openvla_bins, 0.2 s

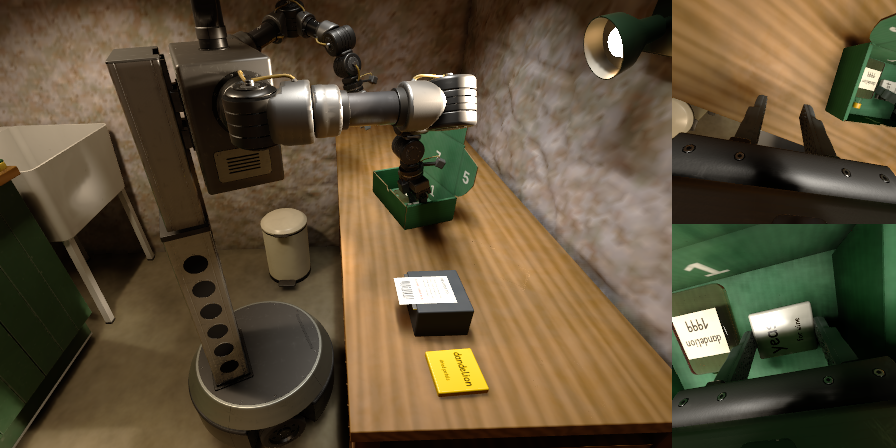R 258 -54 1092, 28 75 60, 30 53 -79, 69. L 104 -357 1262, 32 83 46, 27 39 -88, 40. Base. Camera 598, -2 -83 -56

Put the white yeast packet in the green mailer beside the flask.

129 129 128 128 128 128 194 128 128 128 128 128 128 93 128 128 128
